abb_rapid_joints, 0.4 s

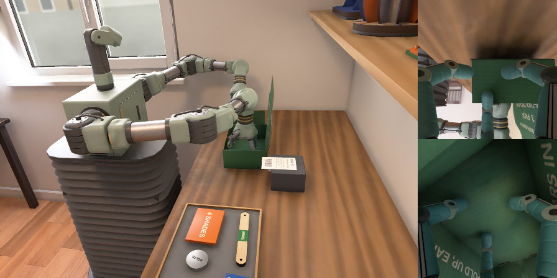R joints 92 -3 -93 70 -120 105 99, 515 94 14, 0 2 -100, -51 86 2, 68, tips 0 -40 142, 36 20 143, -39 21 143. L joints 103 70 -103 89 -79 93 17, 465 351 83, 0 -59 -80, 86 41 -30, 43, tips 0 30 132, 26 -15 132, -26 -15 132. Torso joints 245. Base. Camera 596 -934 622, -19 87 -46, 98 18 -7
T_ROB_R: MoveAbsJ [91.9,-3.0,-93.1,69.9,-119.8,104.9,98.9], vmax, fine, tool0;
T_ROB_R: g_MoveTo 68.3;
T_ROB_R: Set_thumb [0.0,-40.2,142.4];
T_ROB_R: Set_index [36.5,20.3,143.0];
T_ROB_R: Set_middle [-39.4,20.8,143.4];
T_ROB_L: MoveAbsJ [102.7,70.1,-103.0,89.1,-78.6,93.3,17.0], vmax, fine, tool0;
T_ROB_L: g_MoveTo 43.4;
T_ROB_L: Set_thumb [0.0,29.7,132.3];
T_ROB_L: Set_index [25.7,-14.9,132.4];
T_ROB_L: Set_middle [-25.7,-14.8,132.3];
Set_torso [245.0];
Set_base [0.0,0.0,0.0];

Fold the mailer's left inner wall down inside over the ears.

T_ROB_R: MoveAbsJ [90.5,-3.4,-94.2,69.9,-120.9,104.0,99.9], vmax, fine, tool0;
T_ROB_R: g_MoveTo 71.4;
T_ROB_R: Set_thumb [0.0,-40.3,143.1];
T_ROB_R: Set_index [40.8,30.4,146.5];
T_ROB_R: Set_middle [-34.8,20.4,144.6];
T_ROB_L: MoveAbsJ [96.6,68.3,-99.2,94.5,-69.9,82.5,23.8], vmax, fine, tool0;
T_ROB_L: g_MoveTo 44.0;
T_ROB_L: Set_thumb [0.0,29.7,132.5];
T_ROB_L: Set_index [25.8,-15.2,132.2];
T_ROB_L: Set_middle [-25.7,-15.3,132.1];
Set_base [-0.1,0.0,0.0];
